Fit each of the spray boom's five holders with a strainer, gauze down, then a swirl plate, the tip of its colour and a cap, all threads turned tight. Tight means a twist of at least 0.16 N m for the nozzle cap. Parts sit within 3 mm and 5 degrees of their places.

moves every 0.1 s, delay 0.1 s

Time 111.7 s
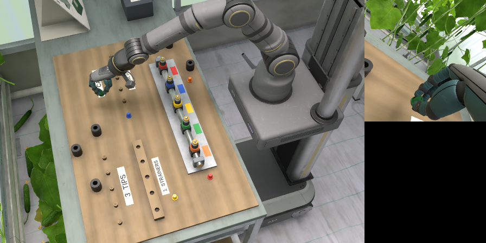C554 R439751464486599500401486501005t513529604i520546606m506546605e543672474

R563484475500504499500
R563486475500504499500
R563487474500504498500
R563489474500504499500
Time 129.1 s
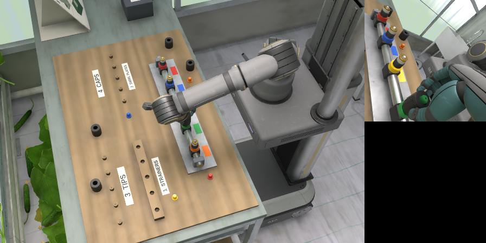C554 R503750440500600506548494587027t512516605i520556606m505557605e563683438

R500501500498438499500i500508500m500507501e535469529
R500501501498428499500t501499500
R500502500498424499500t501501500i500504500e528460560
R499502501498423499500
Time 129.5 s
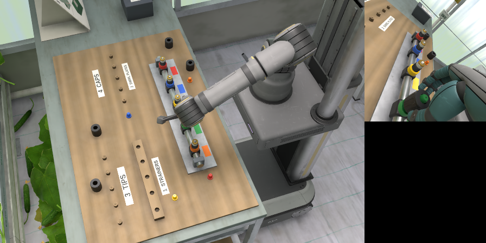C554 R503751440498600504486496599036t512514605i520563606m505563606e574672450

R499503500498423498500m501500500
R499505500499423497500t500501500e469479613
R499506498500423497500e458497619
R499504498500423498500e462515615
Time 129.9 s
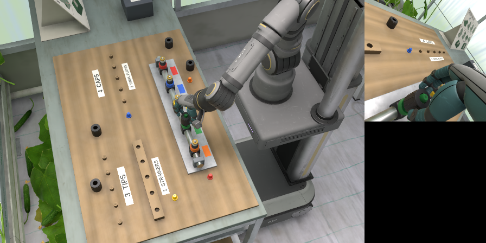C554 R503752440500600501414499551036t513515605i520563606m506563606e567663484

R499500498499423500500e474529605
R499499499499424501500
R499498500499426501500
R498499501499428501500
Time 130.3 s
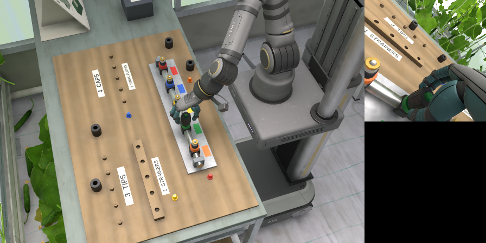C554 R503752439501600500406501466035t513515605i520563606m506563606e558674517

R498499501499429501500
R498500500499428500500
R500501499500426500500e446592521
R500501499500423500500
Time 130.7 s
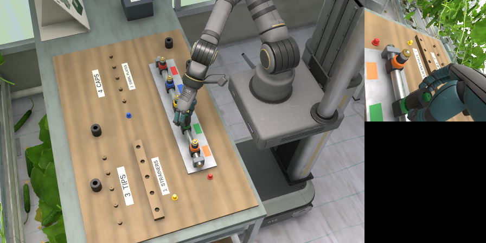C554 R502752439500600500461500408035t513515605i520563606m506563606e543703535

R501501500500422501500
R500500500499422500500e447542462
R501500500500422500500
R500500500500422500500e454515443
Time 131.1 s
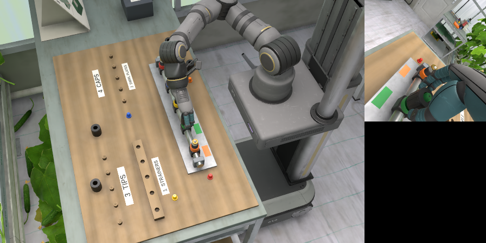C554 R503752439500600500547500411035t513515605i520563606m506563606e525720525

R500500500500422501500e463494441
R500499500500430501500e475476447
R499498500500442501500e487462456
R499497501500461501500
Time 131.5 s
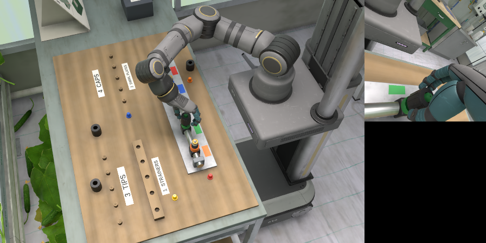C554 R503753439501600499597499478035t513515605i520563606m506563606e516716507

R499498501500479500500
hold
hold
hold
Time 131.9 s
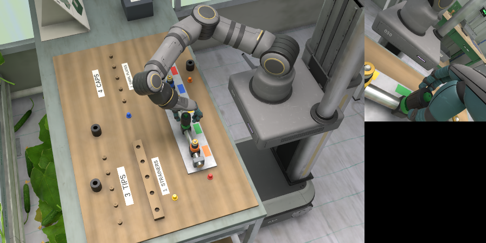C554 R503752439501600499600499504035t513515605i520563606m506563606e515712503

Rt500502500i500498500m500498500e502492500
R500500500500502501500t500506500i500494500m500494500
R500500500500506501500e505485502
R500499500500512501500t500505500i500494500m500494500
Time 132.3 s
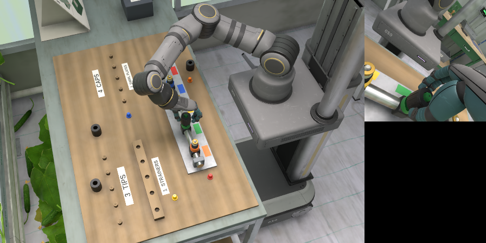C554 R503752439500600499600500502027t513519605i520559606m506559606e516710503

R500499500500524500500t499500500i500494500m500494500
R500499501500537500500i500496500m500496500
R500500501499552500500t501507499i499497499m499497499
R499500501499564500500t502514496i499495498m499496497
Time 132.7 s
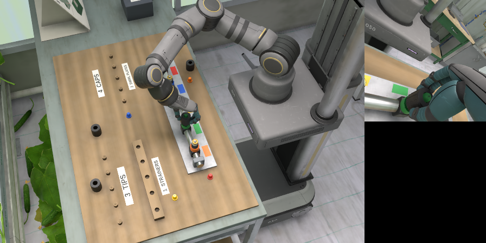C554 R503752439499600500594501466025t512518605i521556606m506556606e520706510

R499500500499572500500t503518495i498493497m499494496e544479549
R499499500499575500500
R500499500499576500500i498492498m500492498
R500498500498576500500
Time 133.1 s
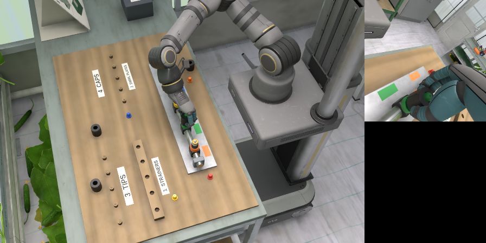C554 R503753439499600500538501407022t512521604i520556605m505556605e536697525

R500498500498576500500i499491498
R500498499498574501500
R500498500499567501500
R500499500499560501500e564444428
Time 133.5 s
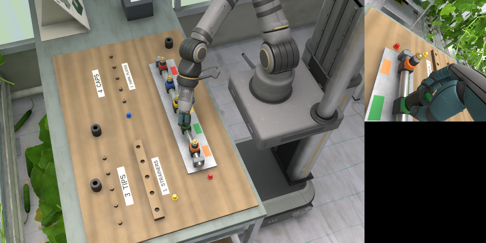C554 R503752439498600501447499415022t512521604i521556606m505556606e561674517

R500499500499554500500e552462430
R500500499499548500500e537477442
R501501500499543499500
R500500500499541499500
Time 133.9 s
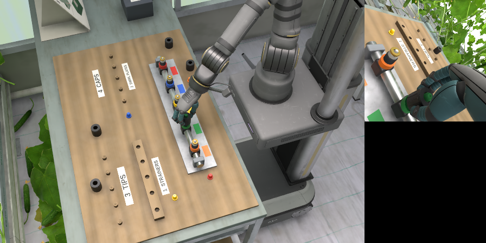C554 R503753439498600501413499450022t512521604i521556606m505556606e575664497

R500499500499545500500
R499499500499555501500e484498478
R499499500500566501500
R499499500500573501500
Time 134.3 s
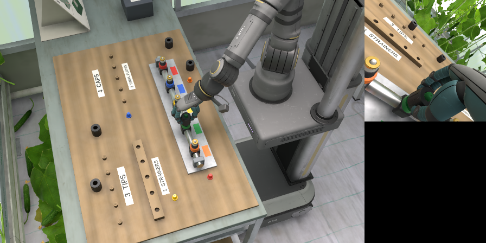C554 R503753439500600501400500506022t512522604i521556606m505556606e572662489

R500500501501576501500e498506421
R500499501500576501500
R500497500500576502500
R500497500500578502500
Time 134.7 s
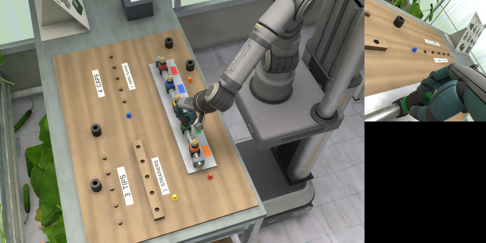C554 R503753440500600501440499580022t513520604i521556605m505555605e572666463

R500498499499576501500e484535432
R500499500499575500500
R500499500499571499500e465531465
R500499500499562499500e470529473
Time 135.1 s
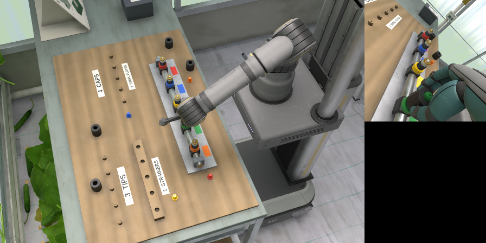C554 R503753440499600502522499598022t513520604i521556605m505555606e566677442

R500498500499547499500
R500498500499528500500
R500498500499513500500
hold
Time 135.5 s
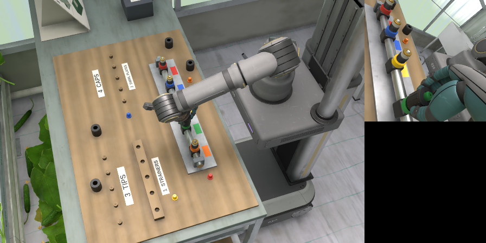C554 R503753439500600501560499580022t513521604i521556605m505555606e560683438

hold
hold
Rt503516497m500493497
hold
R500498500
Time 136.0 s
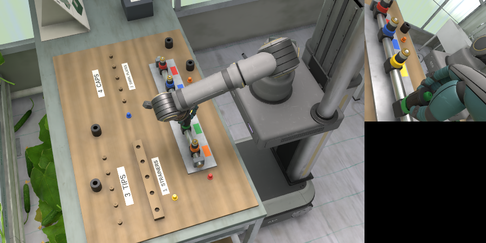C554 R503753439500600501561499579022t513521605i521556605m505555605e560683438

hold
hold
R499498500500499500500t501510497i499495498m500495498
Rt500502500i500499500m500499500
R500498501500497500500t500499500i500501500m500501500
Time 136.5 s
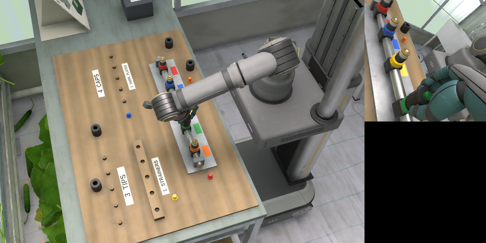C554 R503753439500600501560499580023t514521605i521557606m505556606e560683438

R500499501500494500500t500498500i500501500m500501500
R500499501500485500500t500498500i500501500m500502500
R500499500500472500500t500497500i500502500
R499499501500454500500t500495500i500506500m500506500
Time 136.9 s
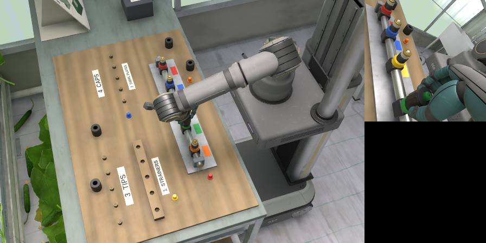C554 R503752439500600501552499585027t514518605i521558606m505558606e563682439

R499500501500438500500t499497499i499505499m500505499e534474523
R499500501501428500500
R499499500501424500500i499501500e529462555
R499499500501423500500
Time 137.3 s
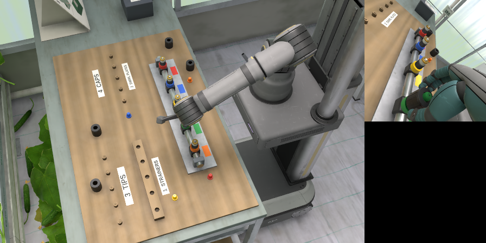C554 R502752439499600501486499599035t513515604i520563605m505563605e574672449

R499499500500424500500
R500502500500426499500i500499500e472476610
R500503499500427499500e458493618
R499502498500427499500
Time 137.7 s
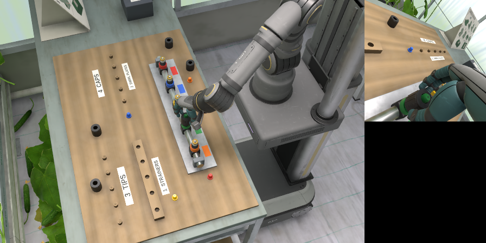C554 R503752440500600501415499553035t513515604i520563606m505563605e568663482

R498499498499426500500
R499498499499426501500e482534593
R499498500499428501500
R499498501500430501500
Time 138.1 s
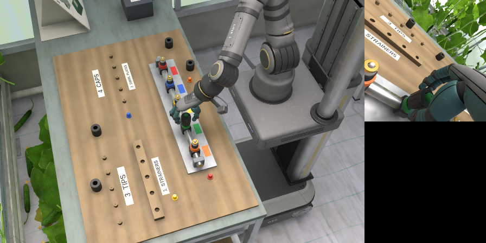C554 R503753439501600501404501470035t513515604i520563605m505563605e559672514

R499498501500430501500
R498500500500429500500
R499501500500426500500
R500502499501424500500
